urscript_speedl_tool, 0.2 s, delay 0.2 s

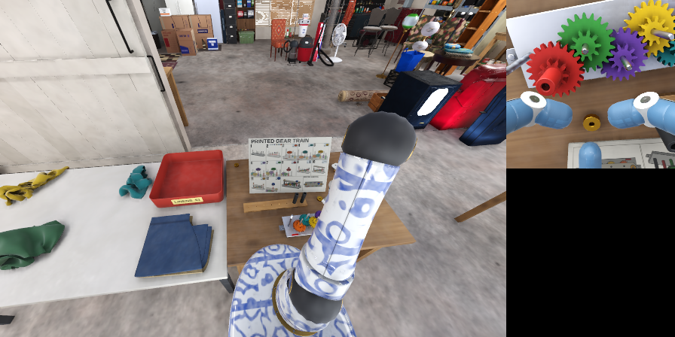R 351 648 401, 1 100 0, -84 1 55, 31, tips 0 -24 132, 21 11 133, -21 12 132. Base. Camera 779, 0 73 68, 100 0 0

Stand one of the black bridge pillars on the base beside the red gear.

speedl(in_tool([-0.042, 0.207, 0.031, 0.03, 0.00, -0.71]), a=5)
rq_move(199)
set_thumb([0.000, 0.000, 0.000])
set_index([0.000, 0.000, 0.000])
set_middle([0.000, 0.000, 0.000])
set_base([0.000, 0.000, 0.00])
